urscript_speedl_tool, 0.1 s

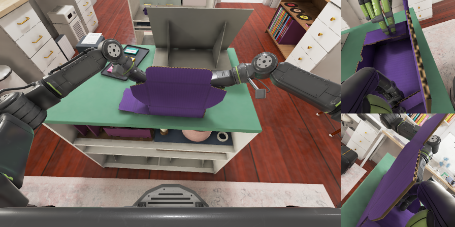R 114 427 373, -37 93 3, -93 -37 7, 51, tips 15 14 125, 24 80 125, 7 80 125, -10 40 66, -21 39 60. L -92 461 385, -3 96 -28, -97 -10 -23, 0, tips 14 -40 124, 23 -52 125, 6 -51 124, -10 -43 55, -22 -42 50. Base. Head 0 55. Camera 1229, 0 82 57, 100 0 0

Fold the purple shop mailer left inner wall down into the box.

speedl(in_tool([0.001, -0.011, 0.032, 0.53, 0.04, 0.02]), a=5) # right
rq_move(134) # right
set_thumb([0.000, 0.000, 0.000]) # right
set_index([0.000, 0.000, 0.000]) # right
set_middle([0.000, 0.000, 0.000]) # right
set_ring([0.000, 0.000, 0.000]) # right
set_little([0.000, 0.000, 0.000]) # right
speedl(in_tool([0.000, 0.000, 0.000, 0.00, 0.00, 0.00]), a=5) # left
rq_move(255) # left
set_thumb([0.000, 0.000, 0.000]) # left
set_index([0.000, 0.000, 0.000]) # left
set_middle([0.000, 0.000, 0.000]) # left
set_ring([0.000, 0.000, 0.000]) # left
set_little([0.000, 0.000, 0.000]) # left
set_base([0.000, 0.000, 0.00])
set_head([0.00, 0.00])
